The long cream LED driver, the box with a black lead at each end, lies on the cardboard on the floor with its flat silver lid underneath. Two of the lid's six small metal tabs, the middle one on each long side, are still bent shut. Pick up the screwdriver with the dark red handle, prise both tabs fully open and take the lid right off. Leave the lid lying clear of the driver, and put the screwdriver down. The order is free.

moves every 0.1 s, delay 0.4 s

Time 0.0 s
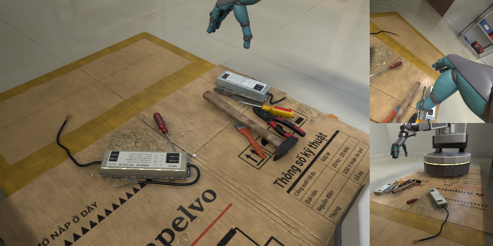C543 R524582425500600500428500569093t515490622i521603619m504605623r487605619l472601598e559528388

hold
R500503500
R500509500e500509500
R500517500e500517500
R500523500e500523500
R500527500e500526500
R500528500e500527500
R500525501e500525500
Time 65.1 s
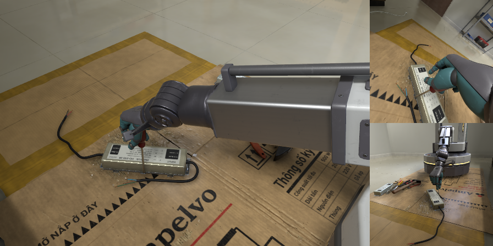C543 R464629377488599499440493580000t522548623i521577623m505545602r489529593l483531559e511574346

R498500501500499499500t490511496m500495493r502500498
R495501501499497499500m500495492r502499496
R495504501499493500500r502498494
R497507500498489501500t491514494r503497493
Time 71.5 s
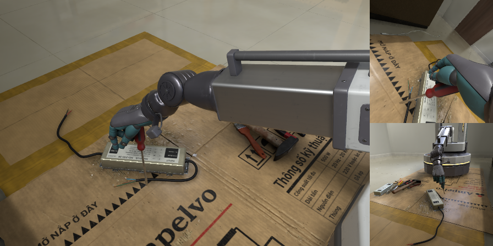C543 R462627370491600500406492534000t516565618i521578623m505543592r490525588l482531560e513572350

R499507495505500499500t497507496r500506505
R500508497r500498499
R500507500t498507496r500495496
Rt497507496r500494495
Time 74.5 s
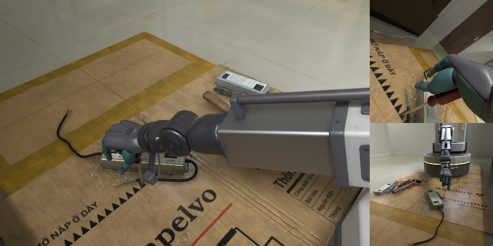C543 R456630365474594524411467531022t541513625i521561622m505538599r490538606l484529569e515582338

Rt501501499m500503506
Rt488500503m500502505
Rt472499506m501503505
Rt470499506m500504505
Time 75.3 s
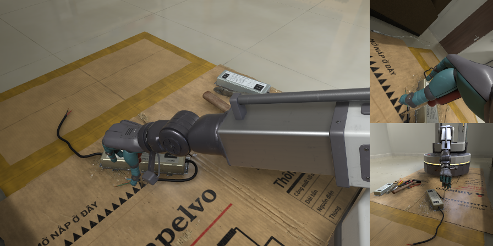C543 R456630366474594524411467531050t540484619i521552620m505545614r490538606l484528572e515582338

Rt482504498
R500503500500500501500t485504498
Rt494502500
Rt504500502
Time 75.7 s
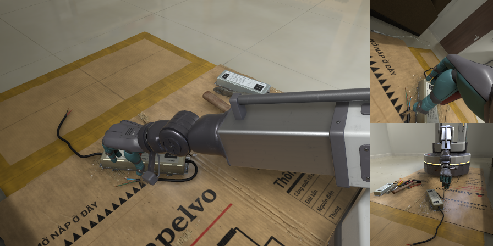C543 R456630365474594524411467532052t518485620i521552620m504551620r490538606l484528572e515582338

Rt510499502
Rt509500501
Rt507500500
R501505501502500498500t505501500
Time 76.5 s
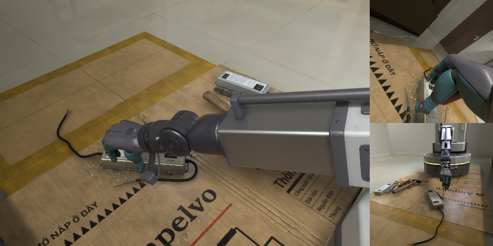C543 R456630365474594524411467532052t518486620i521552620m504552621r490538606l484528572e515582338

Rt501500500
Rt501500500
hold
Rt505499500i500496498m501493494l500501506
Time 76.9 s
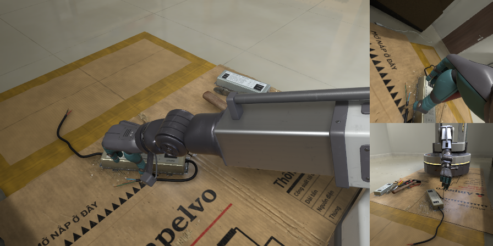C543 R458631366484594529408475530051t522486620i521552620m504552621r490538606l484528572e513581336

Rt505499500i500497499m501491494
Rt505498499i500497498m500491493
Rt505499499i500497498m500494494l500501505
Rt505499498m500496494l500501505
Rt505501498i499495497l500501505
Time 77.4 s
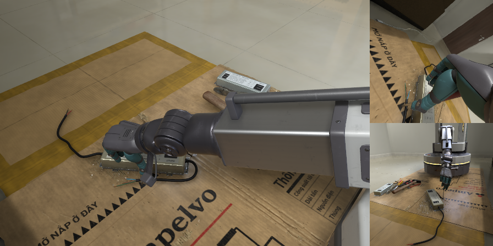C543 R458631366485594530408475530049t527485620i521550619m505549618r490538606l484529575e513581336

Rt505499498i499495496
Rt505499498i499495496
Rt505499498i500496496
Rt505499498
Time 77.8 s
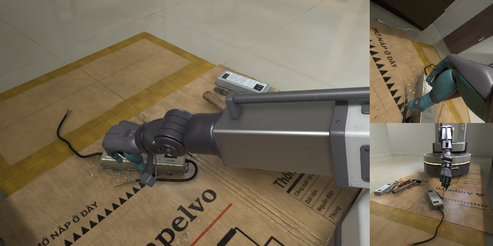C543 R458631366485594530408475530045t534483618i521546617m505540610r490538606l484530581e513581336

Rt505501500i500498499
Rt501501502
Rt495501503
R500504501
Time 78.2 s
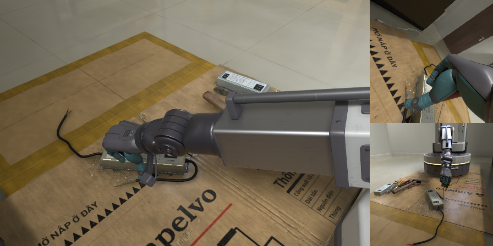C543 R458631366485594530408475530042t540483616i520540612m505540609r490538606l483530583e513581336

R497505501500500498500
R494506501500500495500
R492507501500500493500t499500500
R492507501499500493500
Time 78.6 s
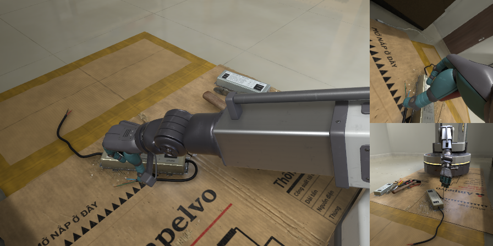C543 R458631366485594530408475530041t540484618i520539612m505540609r490538606l483530583e513581337

R493507501499500494500
R494507501500500495500
R497506500500500497500
hold
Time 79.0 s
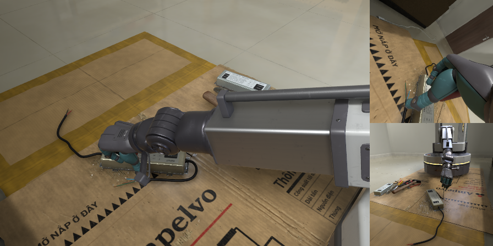C543 R455632367492595530406483530041t537484618i520539612m505540609r490538606l483530583e507579337

R501504501
hold
hold
R501502501
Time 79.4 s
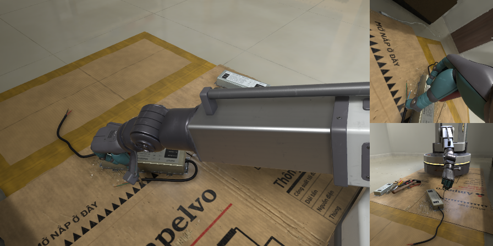C543 R453633366499596530405490530041t537484618i520539612m505540609r490538606l483530583e503579337

R501501501
R501500501
R501498501
R501497501
R501496500
R500496500
R500497500
R500498501
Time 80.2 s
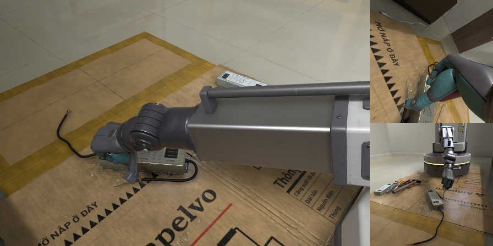C543 R454633367499596530405490530041t537484618i520539612m505540609r490538606l483530583e503578337

hold
hold
hold
hold
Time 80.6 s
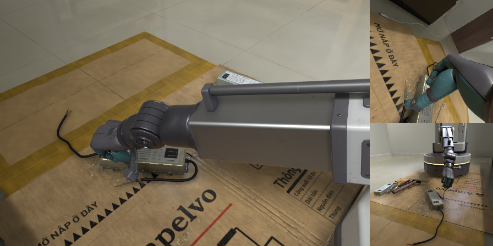C543 R454631367498596530405489530041t537484618i520539612m505540609r490538606l483530583e504577337

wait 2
Rt479505503r501493492l501498494
Rt478505503
Rr501494492l501498494
Rr500497494l500499495
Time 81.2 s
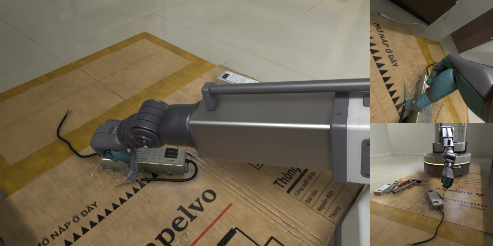C543 R454631367498596530405489530041t537484618i520539612m505540609r490538606l483530583e504577338

Rr500498494l500500495
Rr500499495l500500496
Rl500500495
Rl500500495
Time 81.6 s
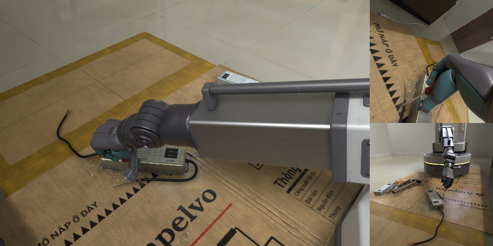C543 R454631367498596530405489530036t516489621i520539612m505540609r491531597l484528576e504577338

Rl499500495
Rl499501496
Rl499501496
Rl500501497
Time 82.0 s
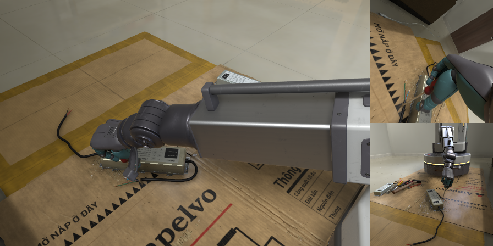C543 R454631367498596530405489530036t515489621i520539612m505540609r491529592l484528570e504577338

R501500500
R502501498
R504502497
R505503497
R506503497
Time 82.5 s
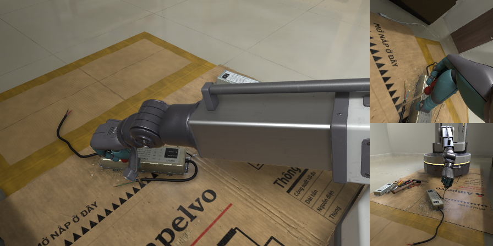C543 R454631367499596530405489530036t515489621i520539612m505540609r491530592l483529565e504577337

R506504496
R506505497
R504505498r501499500
hold
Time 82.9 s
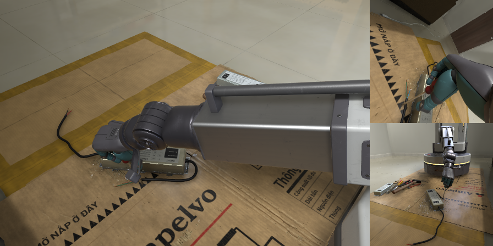C543 R455631365498596530405489530036t515489621i520539612m505540609r491530592l483529564e505577336

Rm500499500r501498499
Rm499498500
Rt500501501i500498497m499493492r500497491
Rt500516501m499491490r500496490
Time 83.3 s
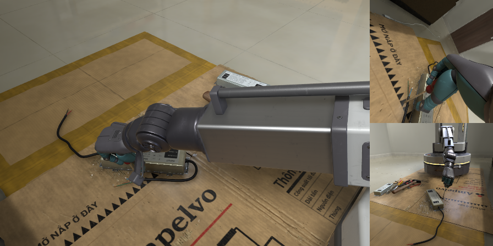C543 R457631364499595530405489530036t515489621i520539612m505540610r491529592l483529564e506577335

Rt498520503i500498497m500495493
Rt498530502i500498496m502496492
Rt498534500i500497496
Rt498542497i500497495m503499494
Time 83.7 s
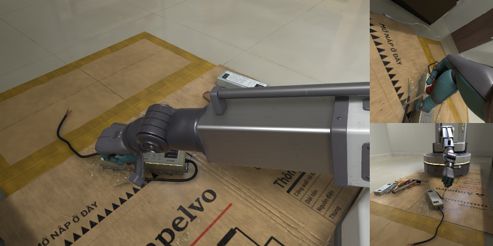C543 R457632364499595530405490530030t515492622i520537609m504536605r491526586l483529564e506577335

Rt498544494i500497495m503496492
Rt498543492i499497495m503493489
Ri499495493m501490486
hold
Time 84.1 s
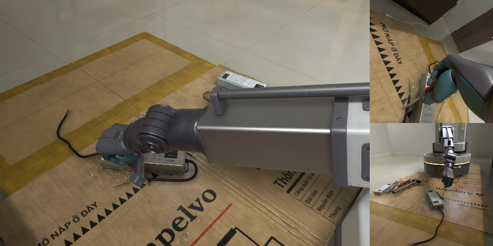C543 R457632364499596529405490530014t512507625i520535605m506537603r492524582l483529564e506577335

hold
R502496503498500505500
R505489505496500508500
R507484507494501509500t507536493i500495496m500491494r500500499
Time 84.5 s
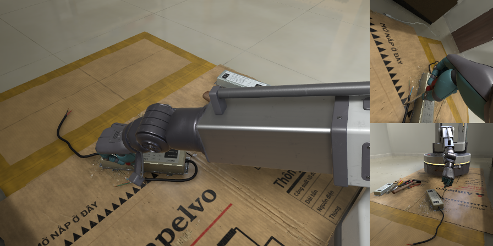C543 R457632364500596529405491530011t509511625i520536604m506539603r492524582l483529564e506577335

R508484509492501509500t508536493i500491493m499490494r500499496
R508488515491501510500t509535493i500490492m498490494r500499495
R507494521491501511500i500489490m498489490
R507498524491501512500i499488488m498489486
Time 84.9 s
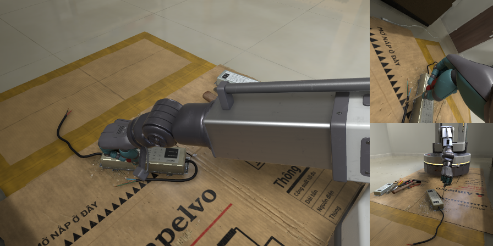C543 R459628366493597524406485531010t510513626i520537605m505540604r492524582l483529564e511575338

R507500524491501511500t503535492i498488487m499491488
R504503519493501508500
R501506513496501505500
R500505506i500495497
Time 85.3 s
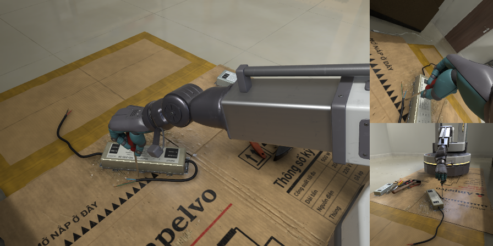C543 R461625373478597512410475535008t515514626i520536605m504537605r492523577l483529564e518575348

Rt500536492i500493495
Rt498536492i500490493
Rt496536492i499490492
Rt495536491i499490491
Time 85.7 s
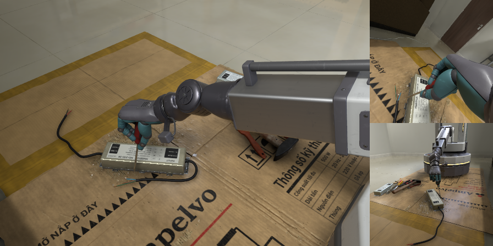C543 R462627378470595506412470538008t516514626i520536604m504536604r492523577l483529564e522578355

Rt495537491i498489489
hold
hold
R499500499
